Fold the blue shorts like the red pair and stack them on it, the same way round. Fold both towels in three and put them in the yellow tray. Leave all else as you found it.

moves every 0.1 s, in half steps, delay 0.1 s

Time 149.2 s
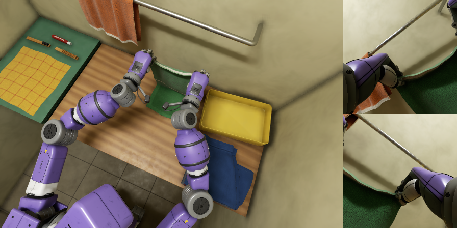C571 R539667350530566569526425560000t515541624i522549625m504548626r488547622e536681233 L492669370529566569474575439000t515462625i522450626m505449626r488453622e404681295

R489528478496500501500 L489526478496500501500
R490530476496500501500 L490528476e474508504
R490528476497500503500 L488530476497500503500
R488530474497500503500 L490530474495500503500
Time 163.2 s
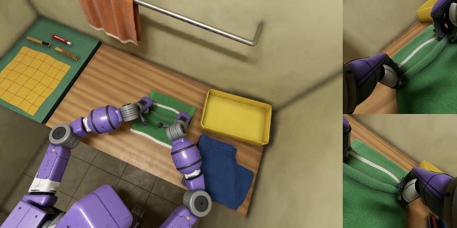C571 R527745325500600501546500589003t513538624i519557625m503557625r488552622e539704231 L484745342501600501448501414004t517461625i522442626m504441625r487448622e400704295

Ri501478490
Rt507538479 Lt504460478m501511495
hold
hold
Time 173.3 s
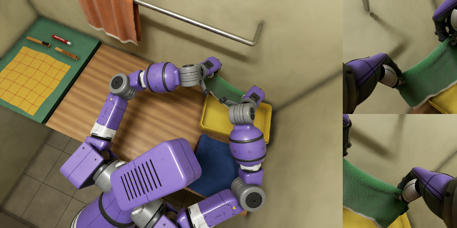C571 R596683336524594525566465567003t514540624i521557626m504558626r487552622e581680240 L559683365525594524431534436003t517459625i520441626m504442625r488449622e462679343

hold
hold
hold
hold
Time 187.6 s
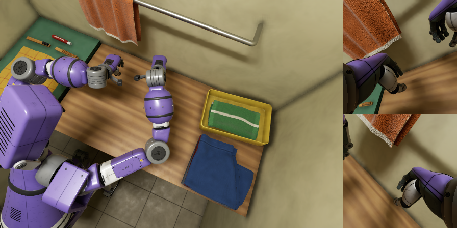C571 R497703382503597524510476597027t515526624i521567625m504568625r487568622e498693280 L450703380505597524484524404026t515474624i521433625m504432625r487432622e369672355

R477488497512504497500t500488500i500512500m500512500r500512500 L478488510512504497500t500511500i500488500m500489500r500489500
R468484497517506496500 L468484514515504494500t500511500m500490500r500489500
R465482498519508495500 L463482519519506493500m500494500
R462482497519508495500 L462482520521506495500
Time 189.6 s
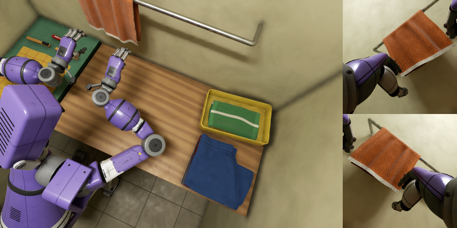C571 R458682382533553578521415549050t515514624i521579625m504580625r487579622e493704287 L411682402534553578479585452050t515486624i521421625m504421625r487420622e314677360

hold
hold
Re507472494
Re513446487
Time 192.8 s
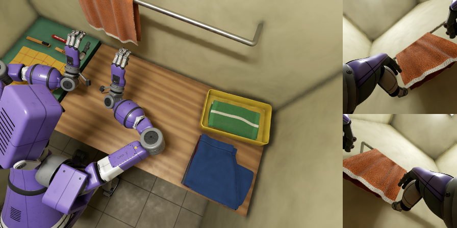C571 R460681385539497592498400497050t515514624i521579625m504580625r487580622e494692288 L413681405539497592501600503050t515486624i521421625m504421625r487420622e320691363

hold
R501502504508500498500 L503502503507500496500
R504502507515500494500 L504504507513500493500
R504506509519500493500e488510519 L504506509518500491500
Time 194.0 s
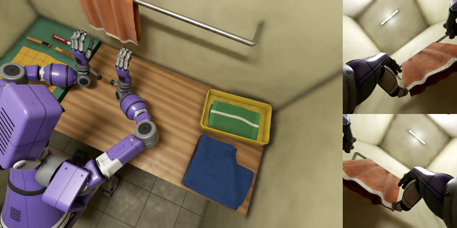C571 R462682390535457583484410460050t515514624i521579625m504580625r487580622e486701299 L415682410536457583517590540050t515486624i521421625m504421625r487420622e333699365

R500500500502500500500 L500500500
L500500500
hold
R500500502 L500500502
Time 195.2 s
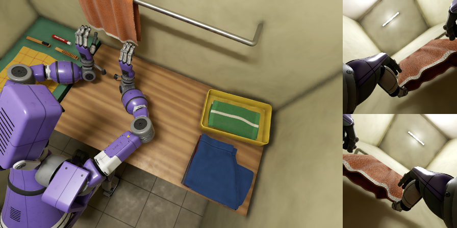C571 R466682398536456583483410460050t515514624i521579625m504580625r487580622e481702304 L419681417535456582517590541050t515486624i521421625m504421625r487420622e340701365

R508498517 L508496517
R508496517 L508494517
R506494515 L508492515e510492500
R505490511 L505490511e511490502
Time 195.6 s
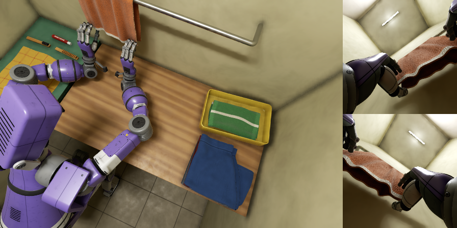C571 R467681402536456583483410460050t515514624i521579625m504580625r487580622e480702306 L421680421535456582517590541050t515486624i521421625m504421625r487420622e342700365

R503490505 L502490508
R500490502 L500488502
R500490500 L500486500
R500488498 L500486500
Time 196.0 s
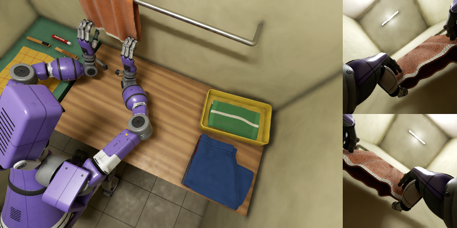C571 R467679402536456583483410460050t515514624i521579625m504580625r487580622e480701306 L421677421535456582517590541050t515486624i521421625m504421625r487420622e343699365

R500490498 L500488500
R499494496 L500488500
R497496495 L500490500
R496498491e503490497 L500492500
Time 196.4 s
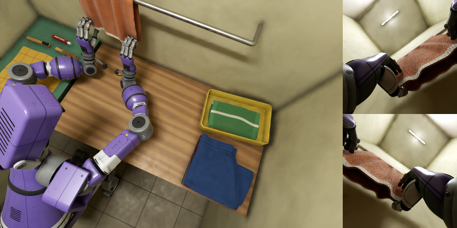C571 R467677402536457583483410460050t515514624i521579625m504580625r487580622e480700305 L421675421535456582517590541050t515486624i521421625m504421625r487420622e342698365

R495498489 L500494498
R495498489 L500494498
R495498489 L500494498
R496498491 L498494499
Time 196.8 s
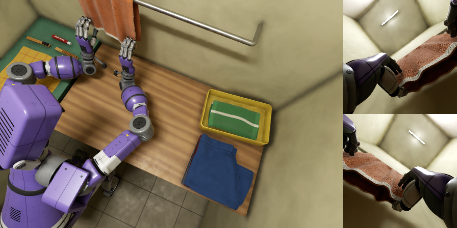C571 R466677399536457583483410460050t515514624i521579625m504580625r487580622e482699304 L421673421535456582517590541050t515486624i521421625m504421625r487420622e342697365

R496496491 L498494499
R496494493 L500496498
R497494495 L499496496
R499492494 L497496497
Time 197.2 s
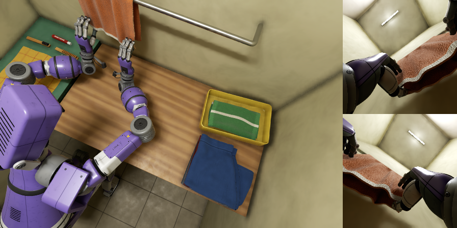C571 R465676397536456583483410460050t515514624i521579625m504580625r487580622e483698303 L421672421535456582517590541050t515486624i521421625m504421625r487420622e341696365

R499490494 L497496495
R497492497 L499498494
R500494498
hold
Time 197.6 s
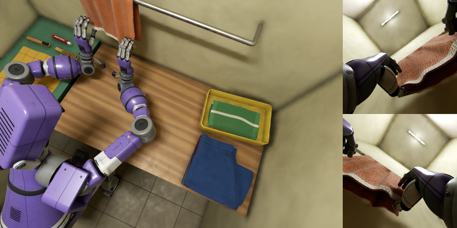C571 R465674397536456583483410460050t515514624i521579625m504580625r487580622e483697302 L420672420535456582517590541050t515486624i521421625m504421625r487420622e340696365

R500500500
hold
hold
hold
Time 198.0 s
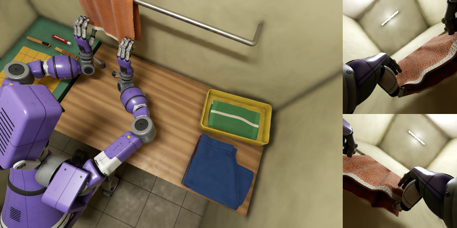C571 R465674397536456583483410460050t515514624i521579625m504580625r487580622e484697302 L420672420535456582517590541050t515486624i521421625m504421625r487420622e340696365

hold
hold
hold
hold
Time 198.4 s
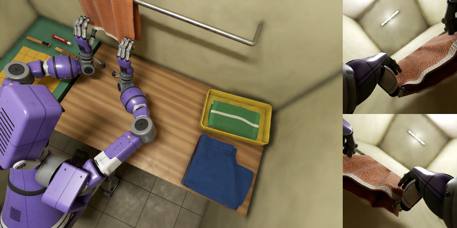C571 R465674397536456583483410460050t515514624i521579625m504580625r487580622e483697302 L420672420535456582517590541050t515486624i521421625m504421625r487420622e340696365

hold
R500504500t500503500i500498500m500497500r500497500 L499500496
R500508502t500506500i500495500m500495500r500495500 L496500493
R500510502r500495500 L496500493500498500500
R500512502t500504500i500496500m500495500r500494500 L497500495
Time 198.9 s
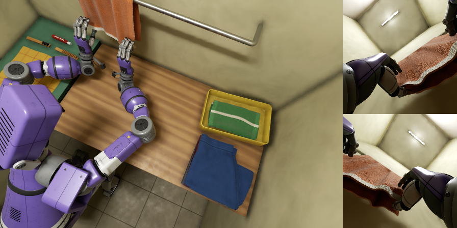C571 R465675397536456583483410460043t515518624i521576625m504576625r487576622e483698302 L420672419535456582517590541050t515486624i521421625m504421625r487420622e339696365

R502512501t500504500i500496500m500495500r500494500 L497500495
R502510501i500496500m500495500r500494500 L496500493
R500508502t500503500i500496500m500495500r500494500 L496500493
R500506502t500503500i500496500m500495500r500494500 L498502492
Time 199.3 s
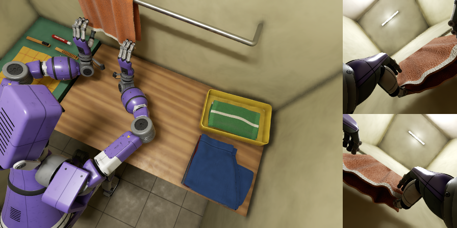C571 R465677397536456583483410460034t515522624i521571625m504570625r487569622e483700303 L419672417535456583517590541050t515486624i521421625m504421625r487420622e338696365

R500506502t500504500i500496500m500495500r500494500 L498502492
R500506502t500504500i500496500m500495500r500494500 L496502493
R500506502t500504500i500496500m500495500r500494500 L497500497
R500506502t500504500i500496500m500495500r500494500
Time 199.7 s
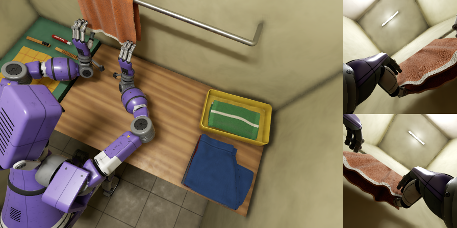C571 R465679398536456583483410460023t515527624i521565625m504563625r487560622e482700303 L418672416535456583517590541050t515486624i521421625m504421625r487420622e337696365

Rt500504500i500496500m500495500r500494500
R500502502t500504500i500496500m500495500r500494500
Rt500504500i500496500m500495500r500494500
Rt500505500i500496500m500495500r500494499
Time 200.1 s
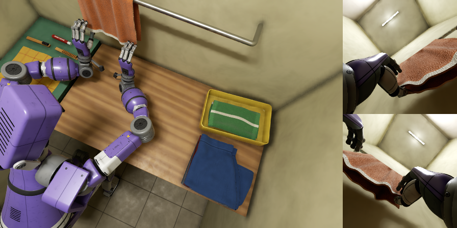C571 R465680398536456583483410460012t515531624i521560625m504557625r487552622e482701303 L418672416535456583517590541050t515486624i521421625m504421625r487420622e337696365

R502502501t500505500i500496500m500495500r500494499
Rt500505500i500496500m500495500
Rt500505500i500496500m500495500
Rt500505500i500495500m500494500
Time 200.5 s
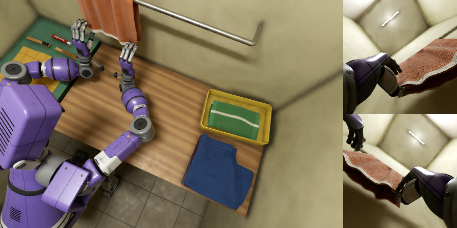C571 R466680398536456583483410460003t515536624i521556625m504552626r487547621e482701303 L418672416535456583517590541050t515486624i521421625m504421625r487420622e337696365

Rt500506500i500495500
Rt500508500i500494500
Rt500504499i500493499
Rt500507498i499496499
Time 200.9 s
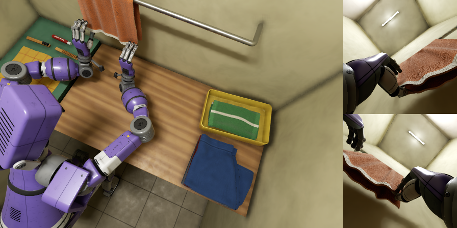C571 R466680398536456583483410460000t515536626i522554627m503550627r487546621e482701303 L418672416535456583517590541050t515486624i521421625m504421625r487420622e337696365

Rt502523492i498488496m501492496
Rt504537484i498483492m502488493
Rt506546475i498477488m502485491
Lt500496500i500503500m500503500r500503500
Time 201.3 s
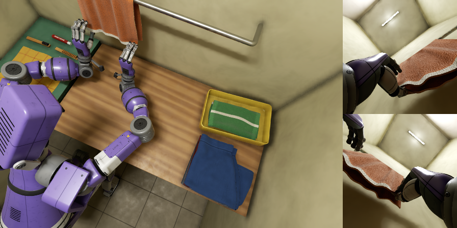C571 R466680398536456583483410460000t514538626i520550626m502550627r487546621e482701303 L418672416535456583517590541050t515486624i521421625m504421625r487420622e337696365

L500504500t500494500i500505500m500505500r500505500
L500510500i500505500m500505500r500505500
Rt505543476 L500512502t500496500i500505500m500505500r500506500
L500510502t500496500i500505500m500505500r500506500e506496501
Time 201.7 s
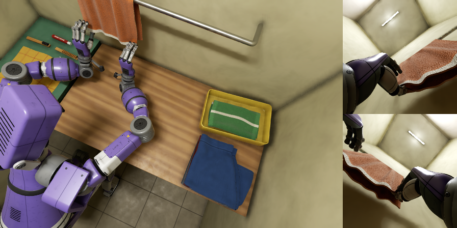C571 R466680398536456583483410460000t515539626i521550626m504550627r487546621e482701303 L418674416535456583517590541040t515481624i521426625m504426625r487425622e337697365

L500510500t500496500i500505500m500505500r500506500e504498501
L500510500t500496500i500505500m500505500r500506500
L500510502t500496500i500505500m500505500r500506500
L500506502t500496500i500505500m500505500r500506500
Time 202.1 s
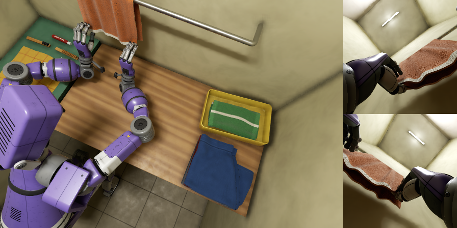C571 R466680398536456583483410460000t515539626i521550626m504550627r487546621e482701303 L418676416535456583517590541029t515476624i521432625m504432626r487433622e338697365

L500506502t500496500i500505500m500506500r500506500
L500506502t500495500i500505500m500506500r500506500
L500506502t500495500i500505500m500506500r500506500
L500506502t500495500i500506500m500506500r500506500
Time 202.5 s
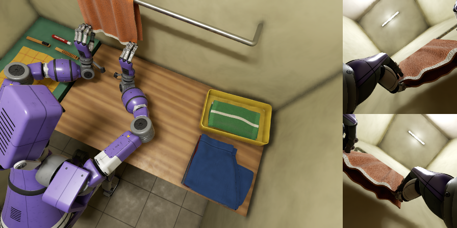C571 R466680398536456583483410460000t515539626i521550626m504550627r487546621e482701303 L418677417535456583517590541017t515471624i521439626m504439626r487441622e339698365

Lt500495500i500506500m500506500r500506500
L500502500t500495500i500506500m500506500r500506499
Lt500495500i500506500m500506500r500506499
L500502502t500495500i500506500m500506500r500506500
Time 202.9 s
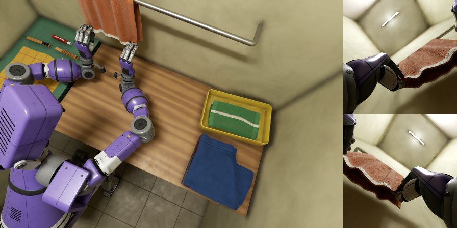C571 R466680398536456583483410460000t515539626i521550626m504550627r487546621e482701303 L418678417535456583517590541004t515465625i521445626m504447626r487448622e339698365

Lt500494499i500507498m500506499
L500502502t500492499
Lt500489497i500507498
Lt502473490i499514494m501509495
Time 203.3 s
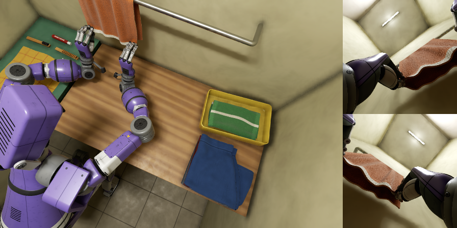C571 R466680398536456583483410460000t515539626i521550626m504550627r487546621e482701303 L419678417535456583517590541001t515466626i521450625m503450627r487453622e339699365

Lt505460480i497522489m502513492
Lt505456477i494524488m502515492
Li492521489
Li495523488
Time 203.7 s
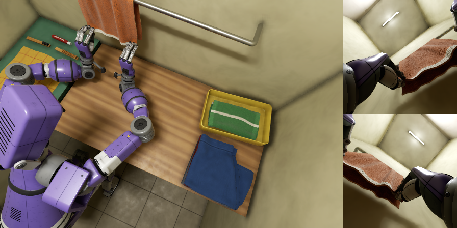C571 R466680398536456583483410460000t515539626i521550626m504550627r487546621e482701303 L419678417535456583517590541000t514465626i522452625m504451626r487453622e339699365

Lt507456476i496524487
hold
hold
B499500500
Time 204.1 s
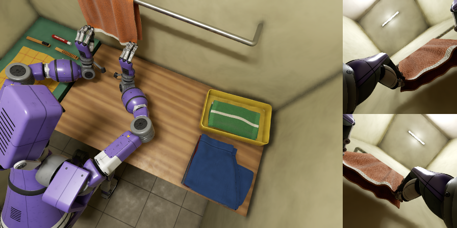C571 R466680398536456583483410460000t515539626i521550626m504550627r487546621e482701303 L419678417535456583517590541000t514465625i521451625m504451626r487453622e339699365

B492500500
B478500500
L497496495 B464500499
L496494491 B452500499
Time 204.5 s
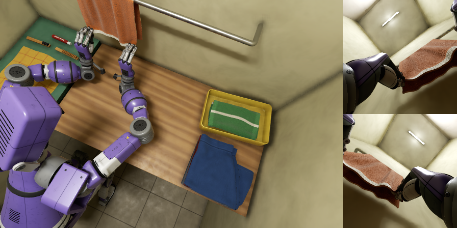C571 R463680391536456583483410460000t515539626i521550626m504550627r487546621e479701296 L415679410535456583517590541000t514465625i521451625m504451626r487453622e336699357

B445500500
B443500500
B447500499
B456500499
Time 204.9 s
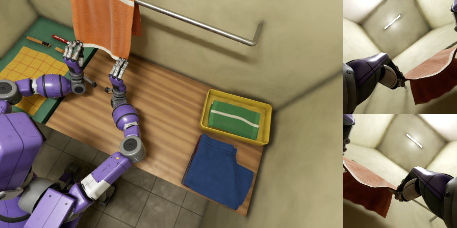C571 R454680370536456583483410460000t515539626i521550626m504550627r487546621e469701273 L407678389535456583517590541000t514465625i521451625m504451626r487453622e326699335

B469500500
B483500500
hold
hold
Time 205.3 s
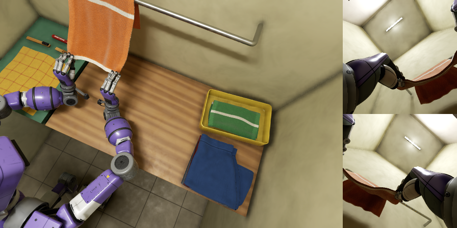C571 R450679358536456582483410460000t515539626i521550626m504550627r487546621e466701264 L402678377535456583517590541000t514465625i521451625m504451626r487453622e323699326

hold
hold
hold
hold
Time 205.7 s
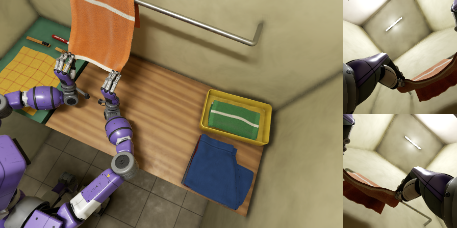C571 R450680360536456583483410460000t515539626i521550626m504550627r487546621e466701265 L403678379535456583517590541000t514465625i521451625m504451626r487453622e323699327

hold
hold
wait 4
R498500490495500503500 L496500493494500501500
R495500481489500505500 L490502484489500505500
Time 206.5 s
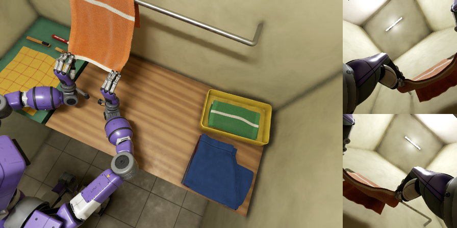C571 R450680359536458583484409461000t515539626i521550626m504550627r487546621e467701264 L403679378535457583517591539000t514465625i521451625m504451626r487453622e322698327

R491498473485500506500 L486502477485500508500
R489498472483500506500 L486502475483500508500
R490498467482500509500 L484502475482500509500
R490500465482498509500 L483502471480500509500
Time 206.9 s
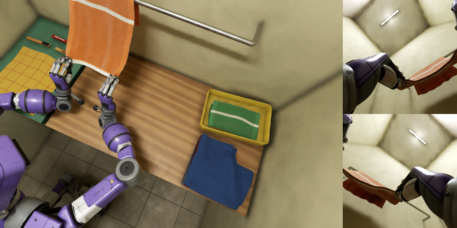C571 R448680353538471588489404473000t515539626i521550626m504550627r487546621e473699257 L399680373537470588511596527000t514465625i521451625m504451626r487453622e313696327

R489500464480498509500e525480465 L484502469478500510500e462482495
R487500464478500510500 L484502467478500510500e468480495
R487500464476500510500 L484502467476500510500
R487500464476500510500 L484502467476500510500t507456477
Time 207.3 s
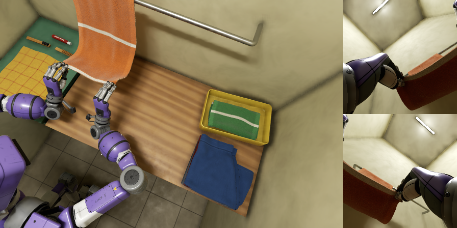C571 R445681345539490592496401491000t516539626i521550626m504550627r487546621e478695249 L396681366539490592504599509000t514464625i521451625m504451626r487453622e305692325

R487498464476500510500 L485502464476500510500
R485500464476500512500 L486502466476500510500
R485500464476500512500e511478477 L486500466476500512500e478478493
R486500468476500510500 L486500468476500512500e484476494
